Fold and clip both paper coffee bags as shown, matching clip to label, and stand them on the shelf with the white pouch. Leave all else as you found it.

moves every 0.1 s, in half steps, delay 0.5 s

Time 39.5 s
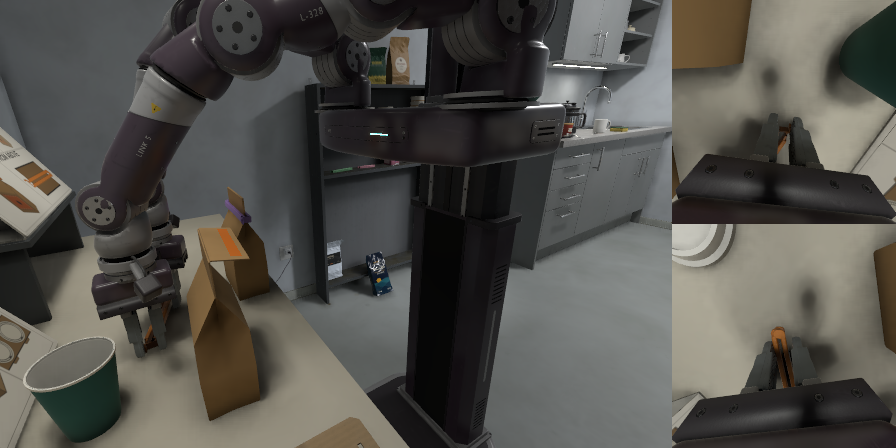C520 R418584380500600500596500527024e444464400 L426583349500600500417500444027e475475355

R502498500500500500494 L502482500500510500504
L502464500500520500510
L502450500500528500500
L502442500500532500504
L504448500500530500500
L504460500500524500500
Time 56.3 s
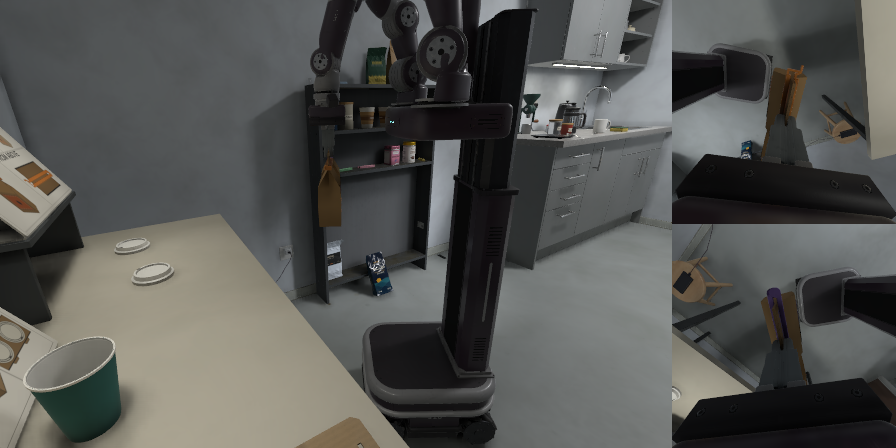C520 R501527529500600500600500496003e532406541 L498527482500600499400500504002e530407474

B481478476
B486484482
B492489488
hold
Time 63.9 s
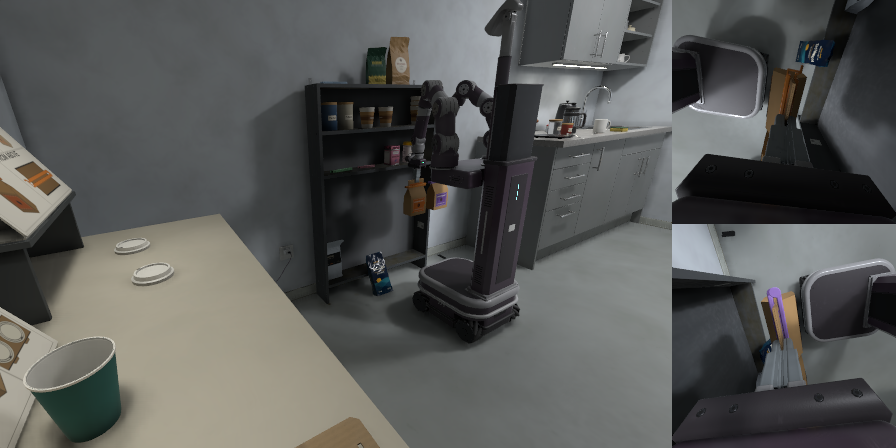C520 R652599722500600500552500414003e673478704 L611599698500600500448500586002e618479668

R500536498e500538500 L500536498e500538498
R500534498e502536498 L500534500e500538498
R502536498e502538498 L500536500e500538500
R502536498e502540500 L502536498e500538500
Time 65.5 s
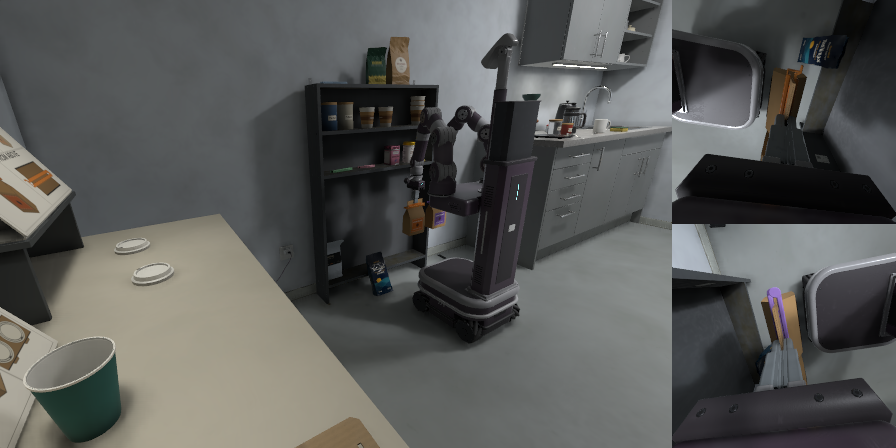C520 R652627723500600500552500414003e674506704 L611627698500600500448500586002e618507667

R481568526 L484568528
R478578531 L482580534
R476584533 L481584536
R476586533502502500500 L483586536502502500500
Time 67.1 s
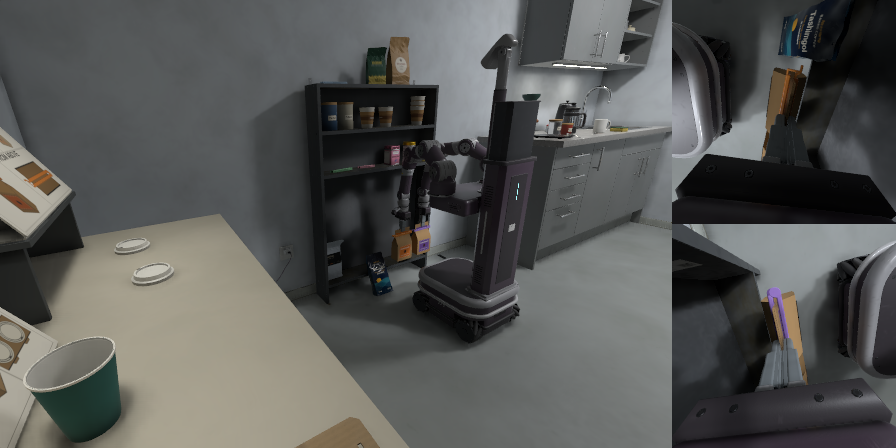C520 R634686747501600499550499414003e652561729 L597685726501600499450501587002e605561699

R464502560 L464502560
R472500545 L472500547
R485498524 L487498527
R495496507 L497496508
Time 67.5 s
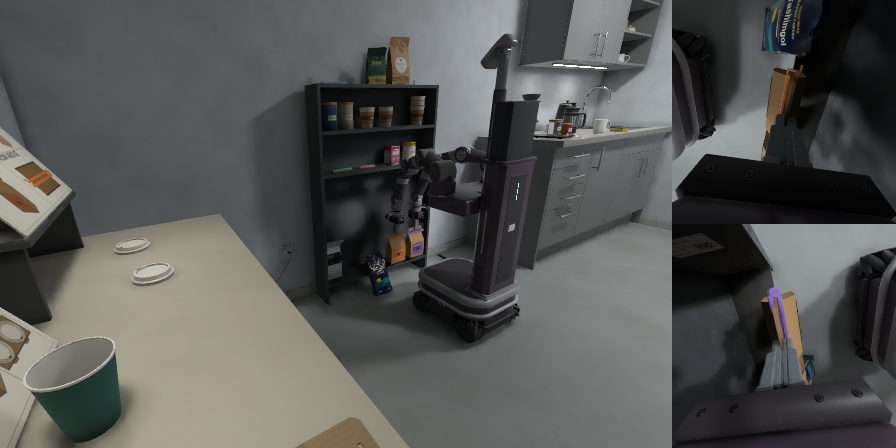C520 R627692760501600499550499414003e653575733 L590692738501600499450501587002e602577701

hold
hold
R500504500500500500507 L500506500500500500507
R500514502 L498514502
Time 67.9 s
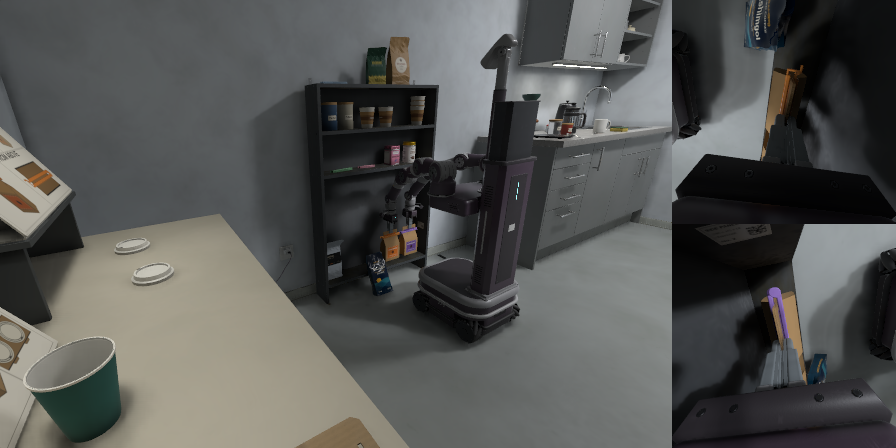C520 R621693770500600500550500414003e654585734 L584693749500600500450500587002e601587701

R500518500 L498518500
R500516500 L500518500
R500516500 L500516500
R500514500 L500512500
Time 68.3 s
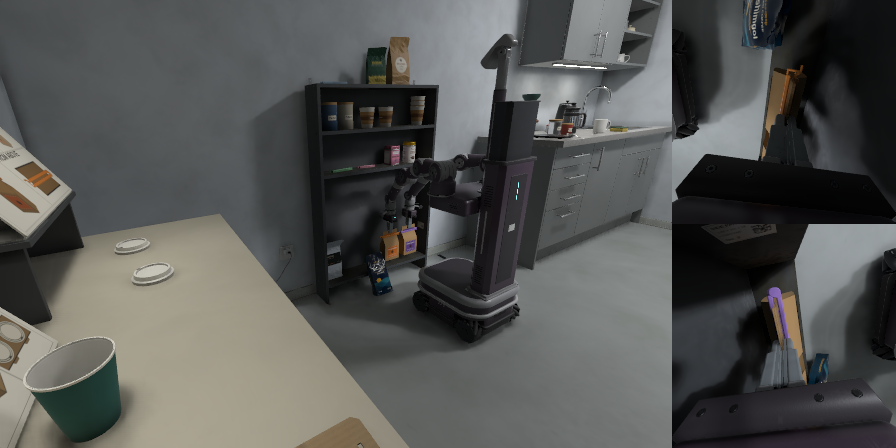C520 R620694770500600500550500414003e654586734 L584694749500600500450500587002e601588701

R502510500 L502510498
R500506500 L502506498
R500502498 L500502498
hold
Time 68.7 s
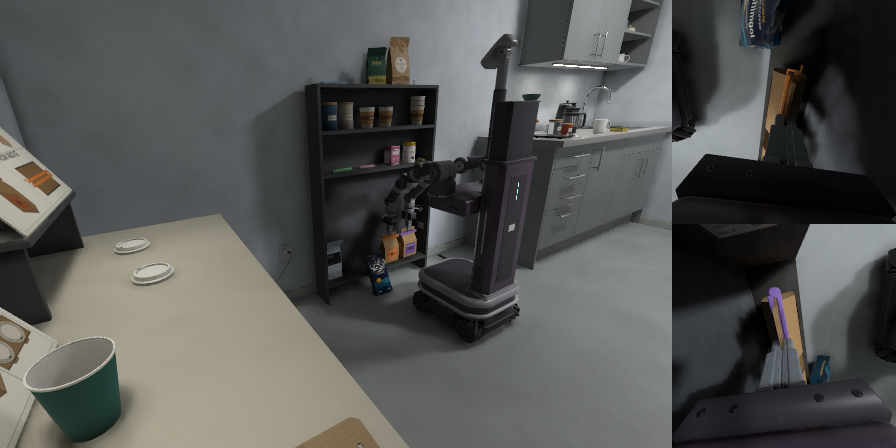C520 R620699770500600500550500414003e655593732 L583699749500600500450500587003e601595699

hold
hold
R502502498 L502502498
R502506498 L502506498
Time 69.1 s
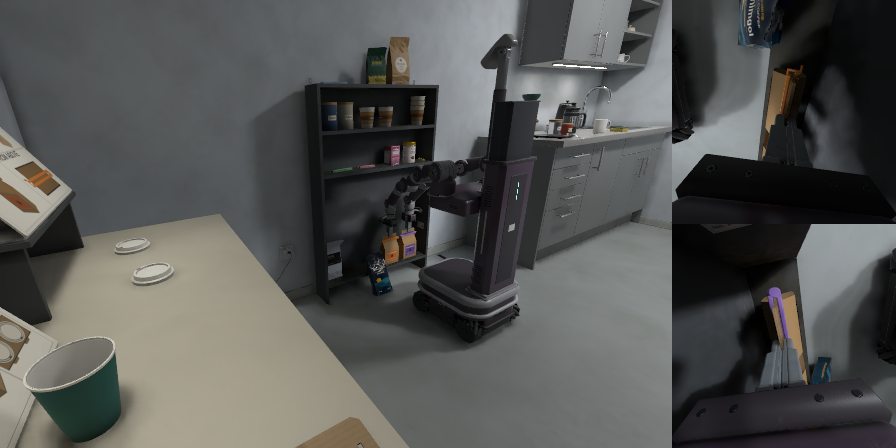C520 R620701770500600500550500414003e656597732 L583701749500600500450500587003e602599698

L500504496
R500498500 L500502496
hold
hold
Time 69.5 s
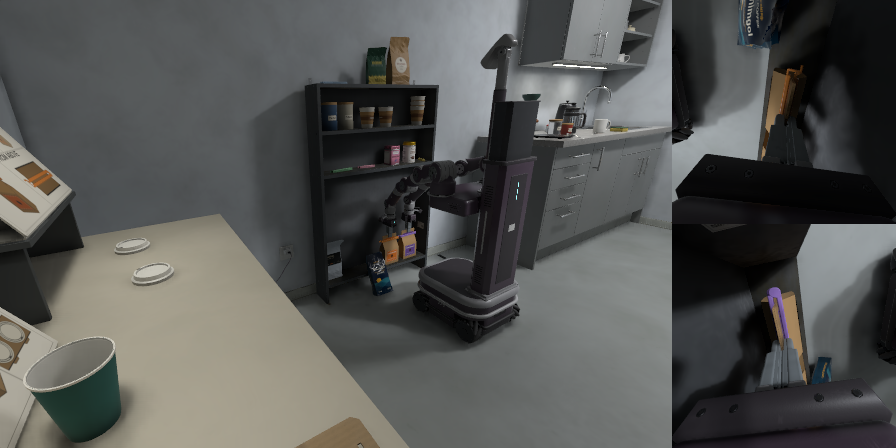C520 R621702770500600500550500414003e656598731 L584701749500600500450500587003e602600698

R500500498500500500527 L500504496500500500527
hold
hold
hold
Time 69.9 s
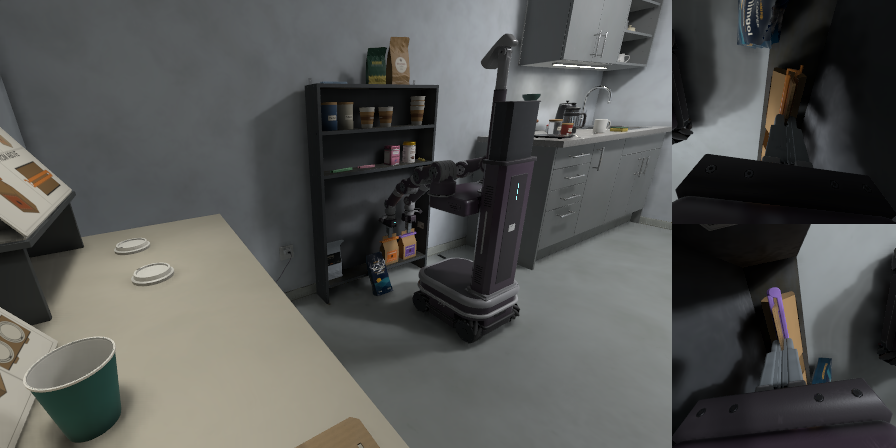C520 R620702770500600500550500414003e657600731 L584701749500600500450500587003e602601698

R502494498 L500494498
R502478498 L500478498
R502460496 L503460494
R513452477 L515452478
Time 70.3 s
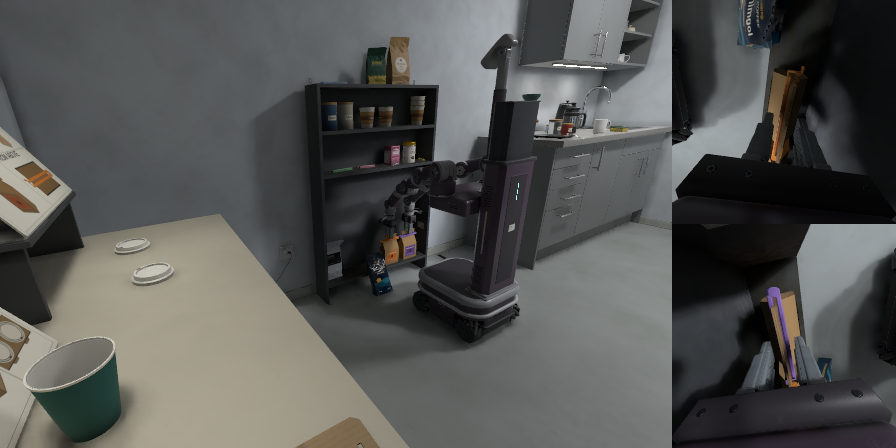C520 R620702770500600500550500414030e657600731 L583702749500600500450500587030e602602697

R528456453 L528454455
R539468432 L539468432
R546482419 L546482419
R551490416 L549488413
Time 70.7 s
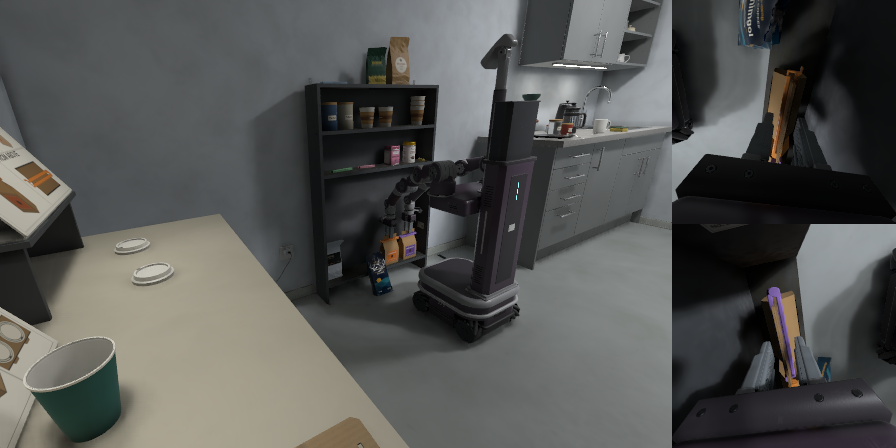C520 R620698770500600500550500414030e655593733 L584698749500600500450500587030e601594699

R549492417 L549490415
R541492427 L541492427
R533494444 L531494443
R520496468 L518496468
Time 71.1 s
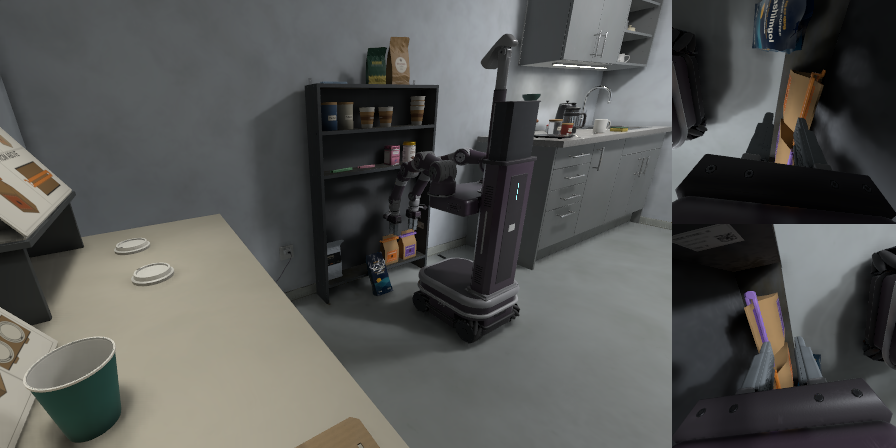C520 R630691754499600501550501413030e653573732 L593691733500600501450499587030e603574700

hold
hold
hold
hold
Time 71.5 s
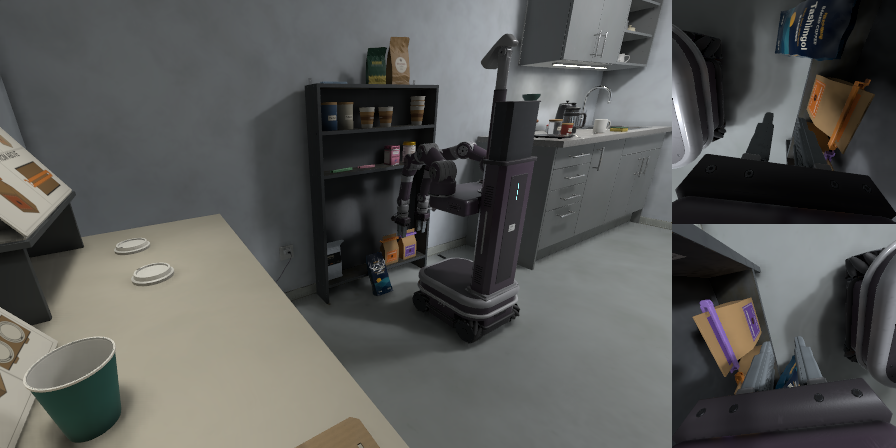C520 R637690741500600501550501414030e652565727 L600690720500600501450499586030e607565698

hold
hold
L502500500
hold
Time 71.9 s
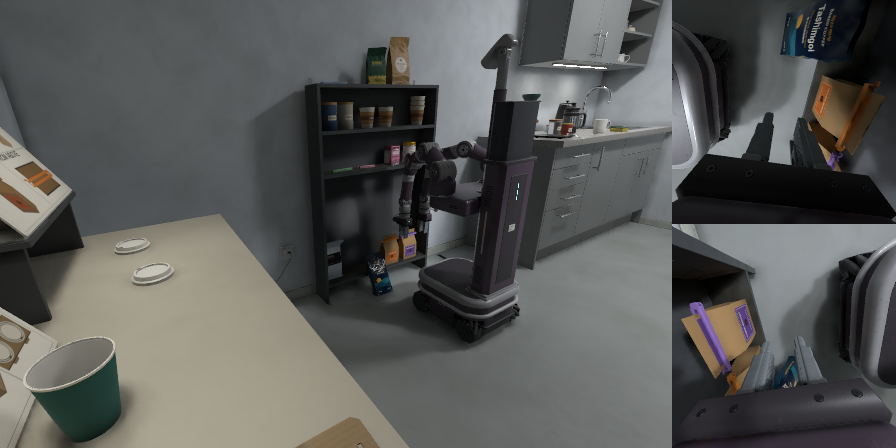C520 R638690740500600500550500414030e652564727 L601689719500600500450500587030e607565698

hold
L500498500
hold
hold
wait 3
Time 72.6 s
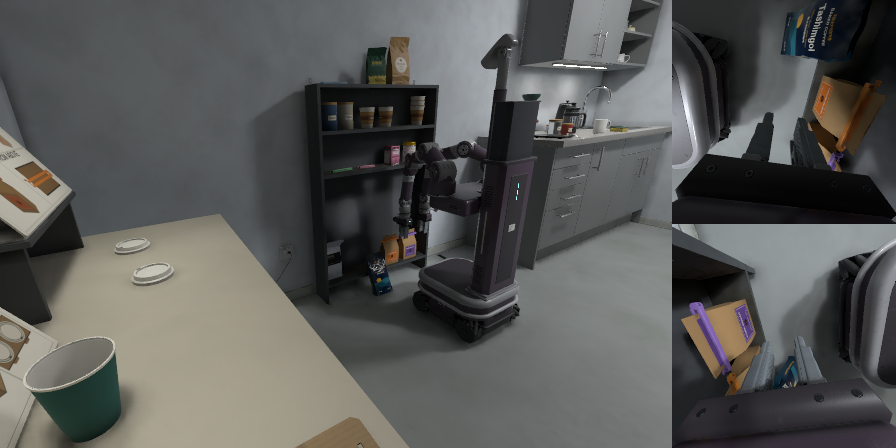C520 R638690740500600500550500414030e652564727 L601690719500600500450500587030e607565698

hold
hold
hold
hold
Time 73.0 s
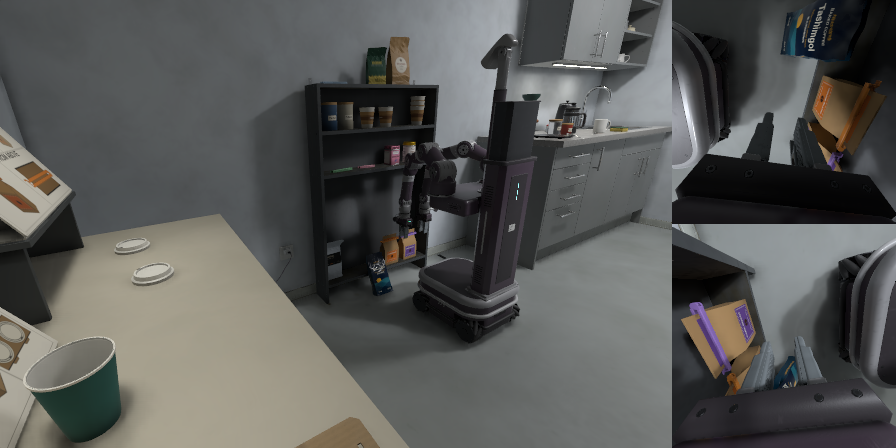C520 R638690740500600500550500414030e652564727 L601690719500600500450500587030e607565698

hold
hold
hold
hold
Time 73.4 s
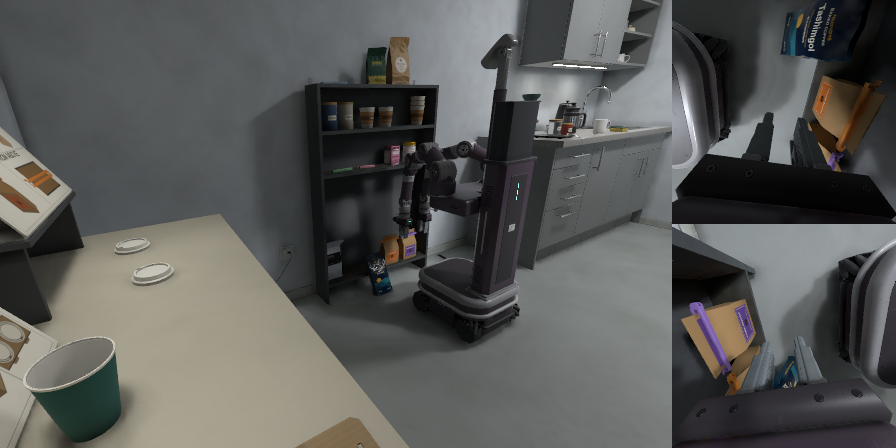C520 R638690740500600500550500414030e652564727 L601690719500600500450500587030e607565698

done
